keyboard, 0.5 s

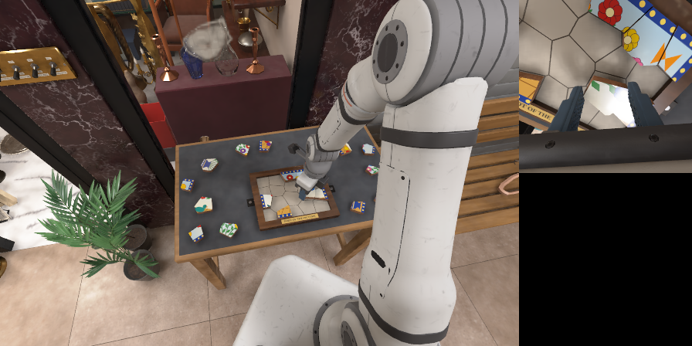R 159 692 387, 0 100 1, 66 0 75, 50. Base. Head 26 57. Camera 739, 0 84 55, 100 0 0

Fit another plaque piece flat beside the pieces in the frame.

> f10 x5
